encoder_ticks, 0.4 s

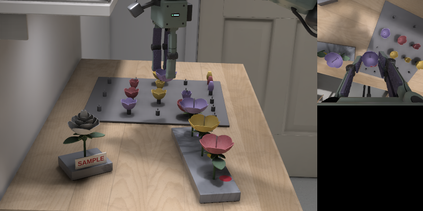R joints -61 116 76 98 62 98 -61, 692 48 984, 0 0 -100, 32 -95 0, 44. Torso joints 574. Base. Camera 702 1134 1327, 0 -93 -37, -100 -1 3
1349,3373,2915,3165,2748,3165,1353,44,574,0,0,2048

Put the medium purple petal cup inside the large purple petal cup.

1205,3373,2855,3185,2726,3212,1371,42,574,0,0,2048
